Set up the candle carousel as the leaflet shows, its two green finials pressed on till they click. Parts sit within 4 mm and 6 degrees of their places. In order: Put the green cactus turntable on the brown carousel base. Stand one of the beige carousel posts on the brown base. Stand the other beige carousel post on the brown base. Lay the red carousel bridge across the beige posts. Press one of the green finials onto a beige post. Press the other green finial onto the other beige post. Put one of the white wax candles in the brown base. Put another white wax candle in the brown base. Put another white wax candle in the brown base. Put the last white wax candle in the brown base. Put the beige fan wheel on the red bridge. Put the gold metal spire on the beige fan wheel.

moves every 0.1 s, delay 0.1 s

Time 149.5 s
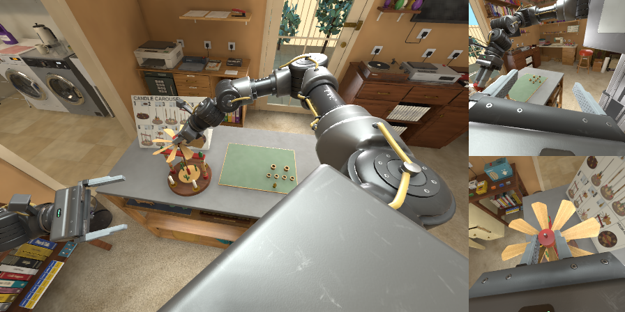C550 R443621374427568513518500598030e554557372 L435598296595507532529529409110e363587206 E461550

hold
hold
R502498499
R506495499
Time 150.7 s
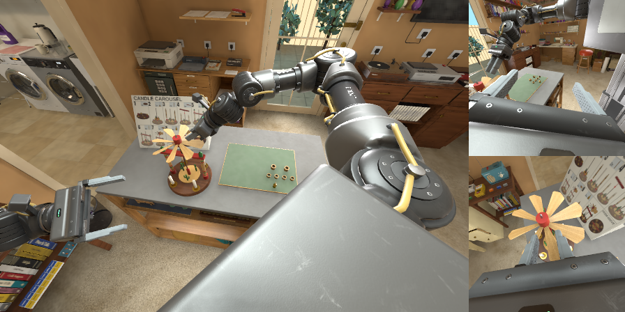C550 R461614372429568519527500596033e570552370 L435598296595507532529529409110e363587206 E461550

R553519495499515498500
R555521494499513498500
R554521493499508498500
R553523491499501498500
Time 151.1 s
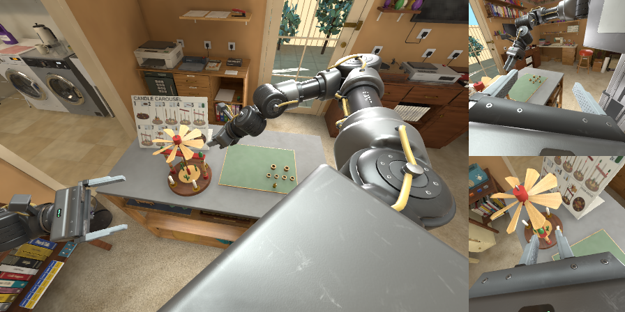C550 R482621370436570532546500589033e585555365 L435598296595507532529529408110e363587206 E461550

R550525490
R549528490500500499500
R547530489500504499500
R545531489500508500500
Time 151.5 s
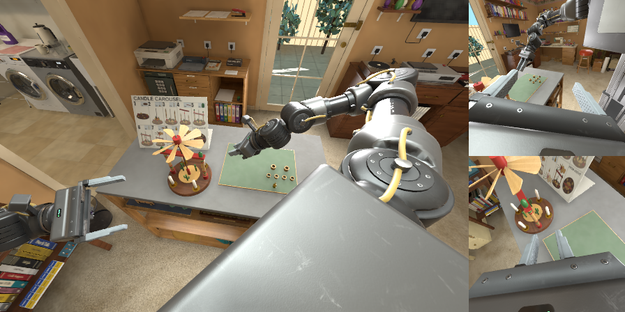C550 R505633366439572533548500588033e609560351 L435598296595507532528529408110e363587206 E461550

R545533489500511501500
R546534489500513501500
R547534490500514500500
R546533490501515500500
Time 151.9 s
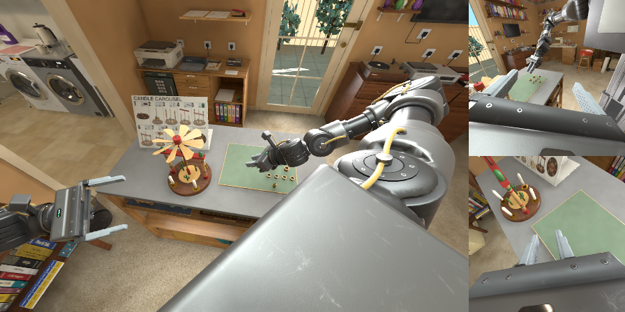C550 R523646362444572542561501579033e617562344 L435598296595507532528529408110e363587206 E461550

R546533490501515501500
R546534489501516501500
R544532490501515500500
R541531491501514500500e496529497
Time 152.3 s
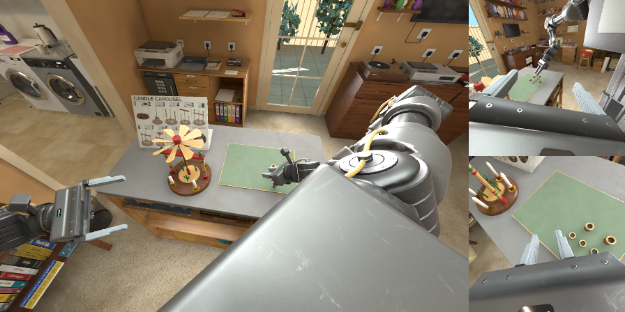C550 R542660357454571553576501565033e615570344 L435598296595507532528529408110e363587206 E461550

R533528494501512500500
R522527497501509501500
R510522501500505501500
R502516503500503500500
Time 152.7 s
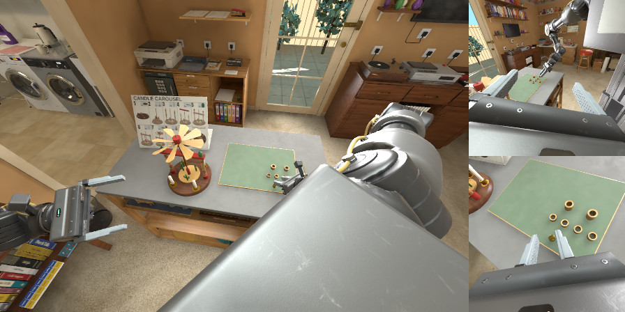C550 R554671356462570560584500554033e613579343 L435598296595507532528529409110e363587206 E461550

R499509503
hold
hold
R499500500
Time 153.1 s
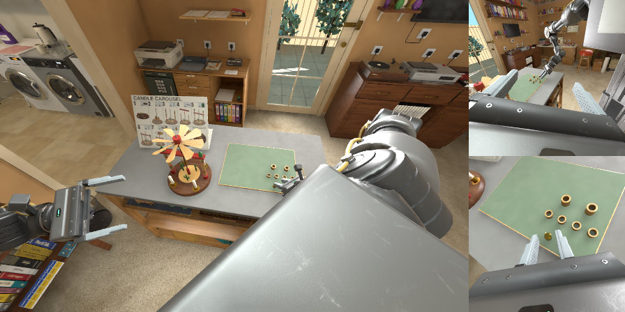C550 R555674356463571560585500552033e612581343 L435598296595507532529529408110e363587206 E461550

hold
hold
R500500500
hold
R499504501
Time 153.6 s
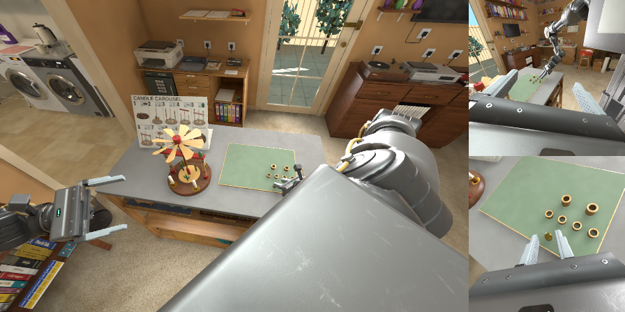C550 R554674356463571560585500552033e612581343 L435598296595507532529529408110e363587206 E461550

R498509502
R496515505
R495519507
R495519507
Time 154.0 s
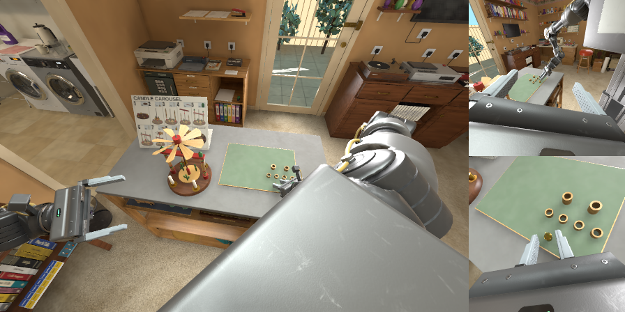C550 R553679358463571560585500552033e611583343 L435598296595507532529529409110e363587206 E461550

R497516505
R498511503
R499508502
hold
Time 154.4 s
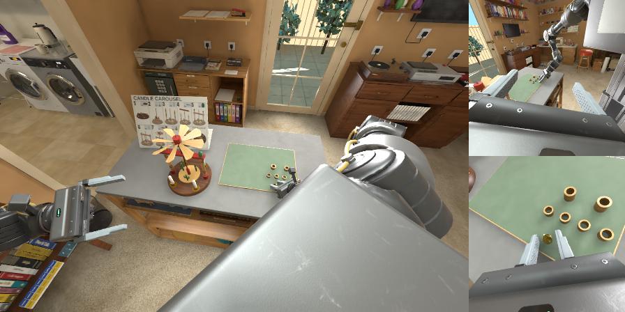C550 R552685360463571560585500552033e608587344 L435598296595507532528529408110e363587206 E461550

hold
hold
R500500500500499500476
hold
R500500500500500500500
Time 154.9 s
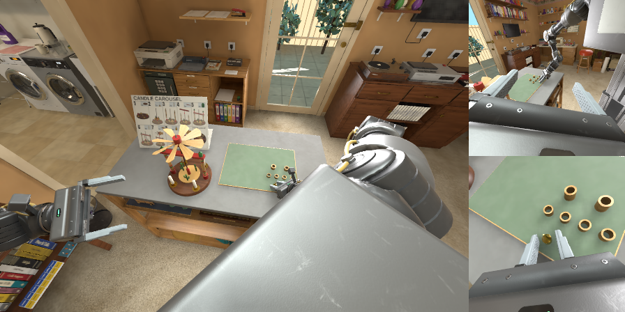C550 R552685360462571560585500553022e607588344 L435598296595507532529529409110e363587206 E461550

hold
hold
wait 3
R500494500
R499488500
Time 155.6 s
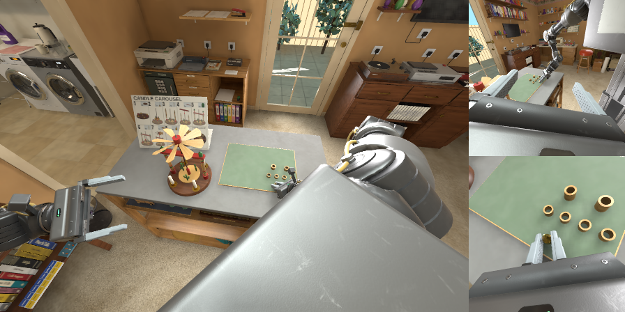C550 R552685360463571560585500553017e607587344 L435598296595507532529529408110e363587206 E461550

R498480501
R495476502500499500500
R486472506500497500500
R476469511500495500500
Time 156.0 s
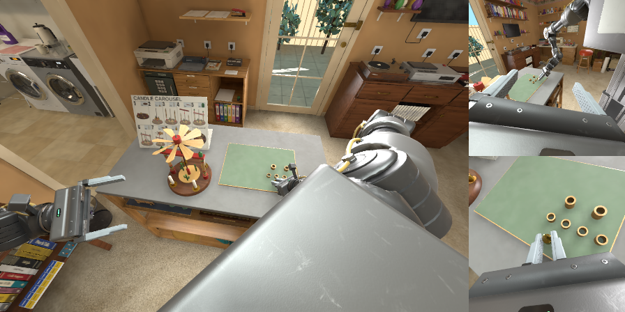C550 R550677361462571560585500553017e610583344 L435598296595507532528529409110e363587206 E461550

R468466515500493500500
R463463517500492500500
R461461517500491500500
R460461516500491500500
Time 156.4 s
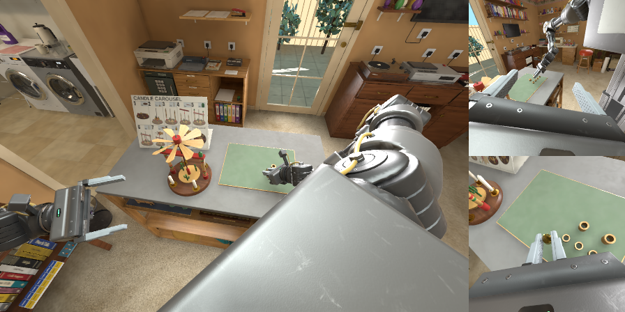C550 R535661367456571556578499562017e613570346 L435598296595507532529529408110e363587206 E461550

R459462514499491501500
R458462513499492500500
R457463512499492500500
R457464510500493500500e481491517
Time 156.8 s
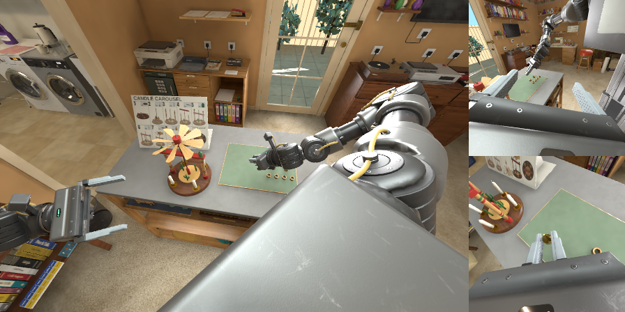C550 R520647372450571551572500570017e612566348 L435598296595507532528529409110e363587206 E461550

R456466509500493499500e473492522
R455466507500494499500
R454467505500494499500
R454469502500495499500
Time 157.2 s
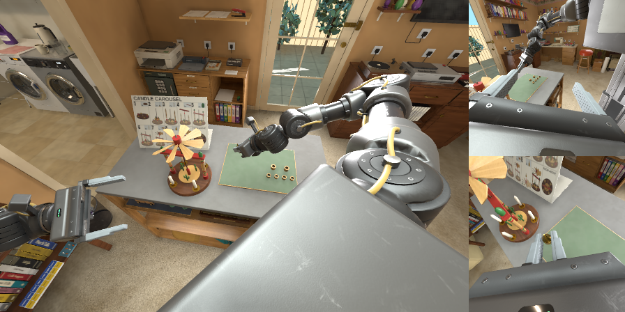C550 R500632376445570546564500577017e599562358 L435598296595507532528529408110e363587206 E461550

R451470501500496500500
R450471500500497500500
R449473500
R449474500500499499500
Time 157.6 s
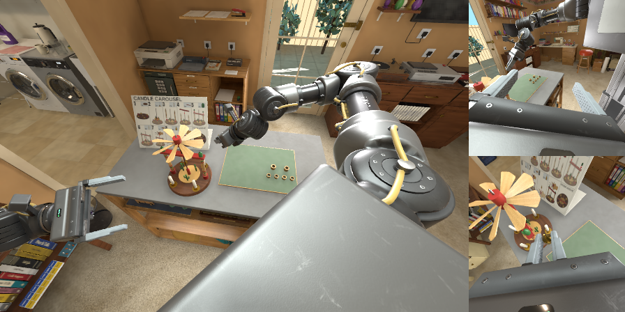C550 R480620376443570543560500580017e578557368 L435598296595507532529529408110e363587206 E461550

R448476499e437478515
R448477499500501500500e438476510
R449479498500502500500
R451481498500503500500
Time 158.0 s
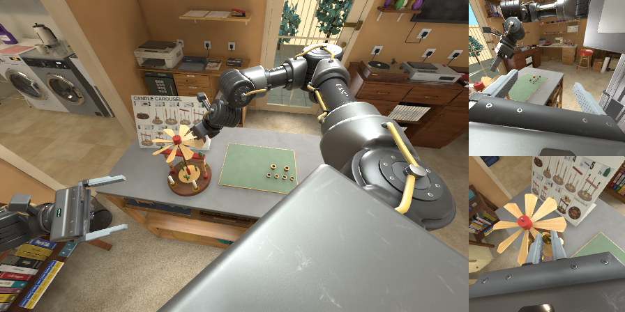C550 R462612376444571543561500579017e559551372 L435598296595507532529529408110e363587206 E461550

R457484499500503500500
R466489499500503500500
R477499499
R486508500
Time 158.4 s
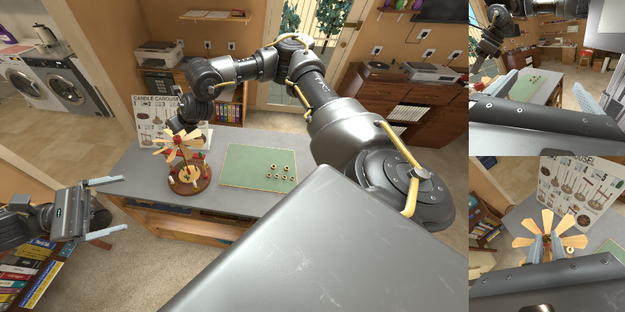C550 R444607375446571545564500577017e537545371 L435598296595507532529529409110e363587206 E461550

R494512500
R499510500
R500506500
hold
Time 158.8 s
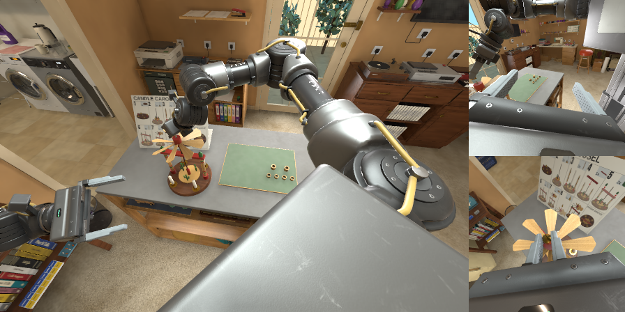C550 R442610375446571545564500577017e534548370 L435598296595507532528529408110e363587206 E461550

hold
hold
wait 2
R501501500500501500500
R501503499
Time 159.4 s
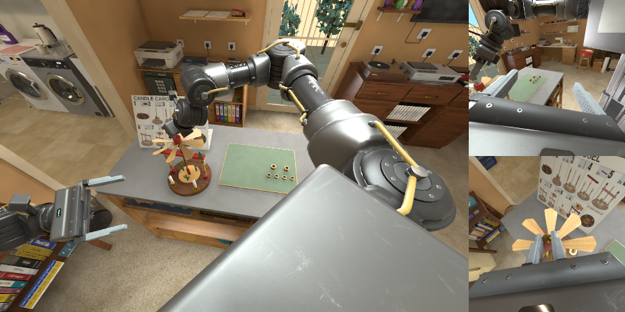C550 R442611375446571545564500577017e535548371 L435598296595507532529529409110e363587206 E461550

R501505499
R501506499
R501507500
R500506500
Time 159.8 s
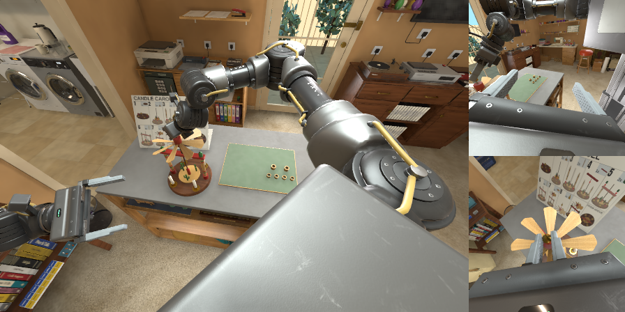C550 R443613375446571546565500576017e534550371 L435598296595507532529529409110e363587206 E461550

R500506501
R500506500
R501506500
R500504500
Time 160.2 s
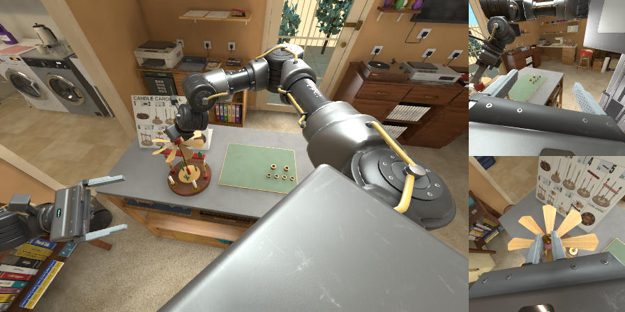C550 R443615375446571546564500576017e534551371 L435598296595507532529529408110e363587206 E461550

R500502500
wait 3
R500501500
R500500500500500500516
hold
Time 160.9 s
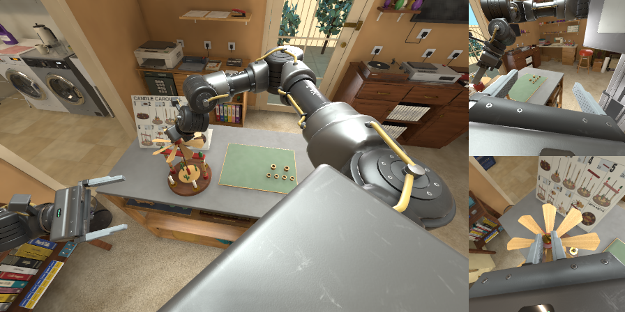C550 R443616375446570546565500576017e535552371 L435598296595507532529529409110e363587206 E461550

hold
hold
hold
hold
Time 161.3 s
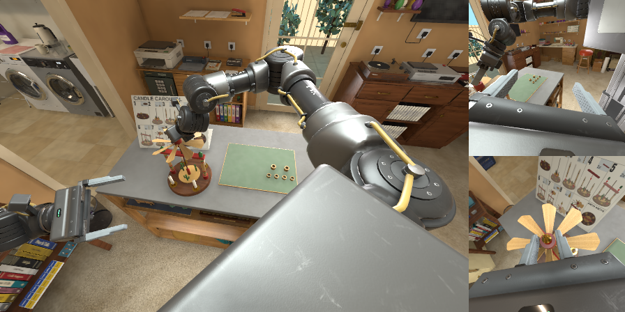C550 R443616375446570546565500576033e535552371 L435598296595507532528529408110e363587206 E461550

R500499500
R503496498
R506493496
R509488493
R512485490500500500527
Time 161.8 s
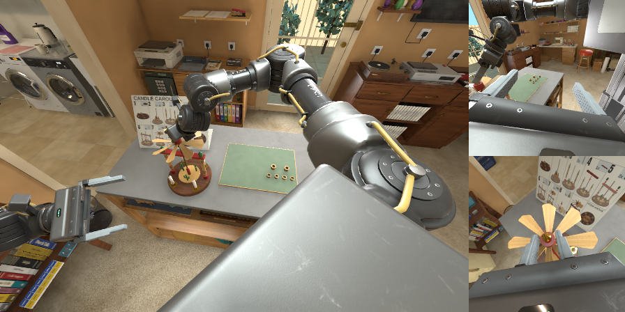C550 R444614374446570546565500576033e535551371 L435598296595507532529529408110e363587206 E461550

R517481489
R522479490
R530482498e524483501
R537486506e537487501
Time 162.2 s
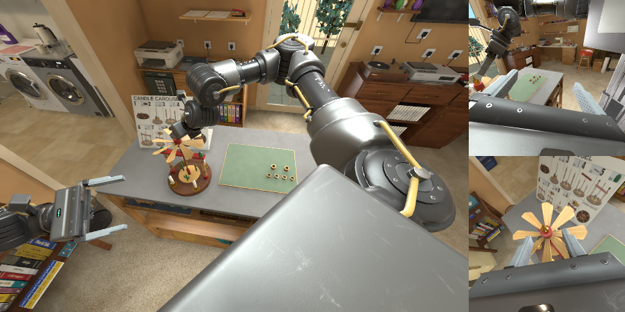C550 R452606370445570546564500576060e539545371 L435598296595507532529529409110e363587206 E461550

R542488513
R543489515
R539491514
R532493511
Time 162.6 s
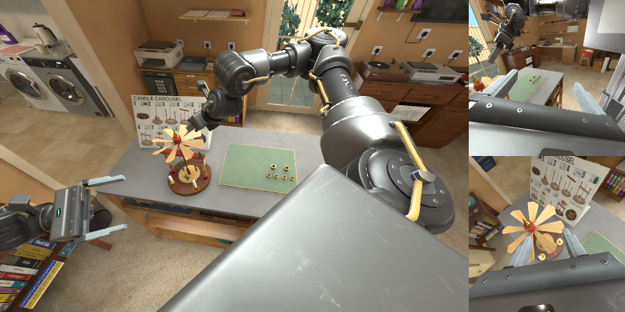C550 R470601375446570546565500576060e561542371 L435598296595507532528529408110e363587206 E461550

R521494507
R512496504
R505498502
hold
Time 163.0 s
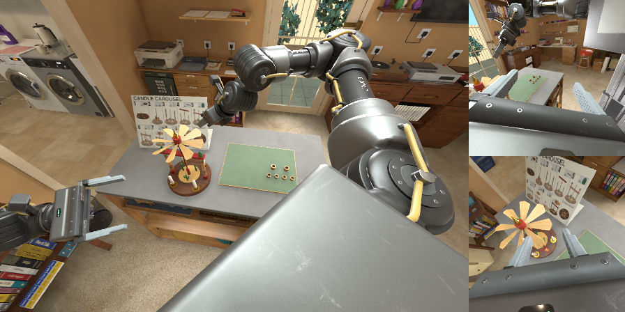C550 R476600378446570546565500576060e569543370 L435598296595507532528529409110e363587206 E461550

hold
hold
hold
hold
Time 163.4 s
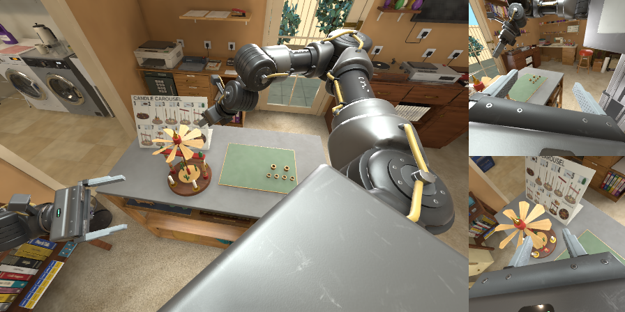C550 R476600378446570546565500576060e570543369 L435598296595507532529529408110e363587206 E461550

hold
hold
hold
hold
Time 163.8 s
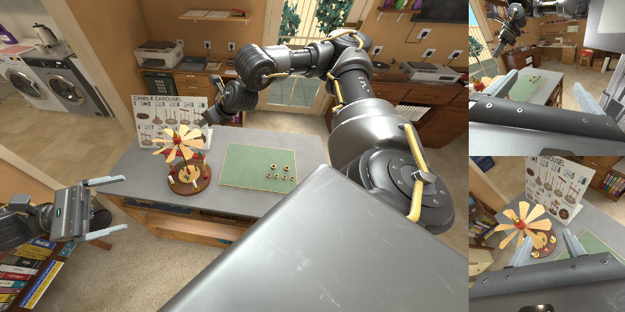C550 R476600378446570546565500576060e570543369 L435598296595507532529529409110e363587206 E461550

done
